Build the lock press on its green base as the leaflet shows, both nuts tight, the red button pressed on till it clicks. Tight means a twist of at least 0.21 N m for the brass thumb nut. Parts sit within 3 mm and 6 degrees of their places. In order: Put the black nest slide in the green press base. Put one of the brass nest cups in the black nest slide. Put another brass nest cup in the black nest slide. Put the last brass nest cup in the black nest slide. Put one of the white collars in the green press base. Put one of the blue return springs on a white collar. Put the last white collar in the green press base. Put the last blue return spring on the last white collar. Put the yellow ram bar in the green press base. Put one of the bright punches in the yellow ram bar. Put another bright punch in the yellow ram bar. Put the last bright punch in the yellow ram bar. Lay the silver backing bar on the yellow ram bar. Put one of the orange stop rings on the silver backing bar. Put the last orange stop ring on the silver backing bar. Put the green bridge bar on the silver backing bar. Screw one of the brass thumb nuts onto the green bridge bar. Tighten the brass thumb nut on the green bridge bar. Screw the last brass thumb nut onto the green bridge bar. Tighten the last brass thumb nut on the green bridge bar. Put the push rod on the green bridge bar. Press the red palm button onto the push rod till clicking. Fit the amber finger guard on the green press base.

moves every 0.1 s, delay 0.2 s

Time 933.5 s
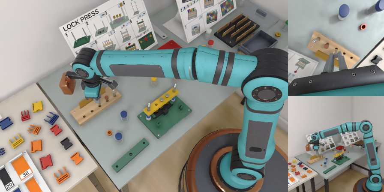C557 R454717385500600500492500400014

R564478521
R570488516
R573493506
R573495495
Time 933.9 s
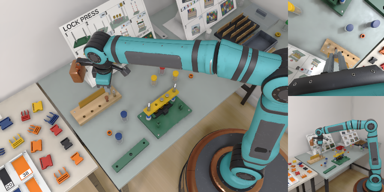C557 R468705391500600500493500400014

R572496482
R569496473500499499500
R565496467
R558496465
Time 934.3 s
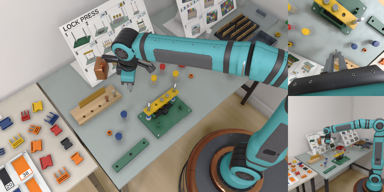C557 R490703391499600500493500400014

R546497470
R533498477500500500500
R519498486
R510499493
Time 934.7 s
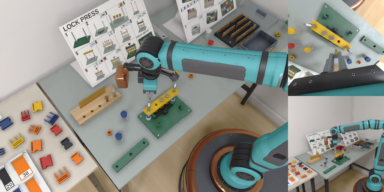C557 R507703382500600500494500400014

hold
hold
hold
R501502499
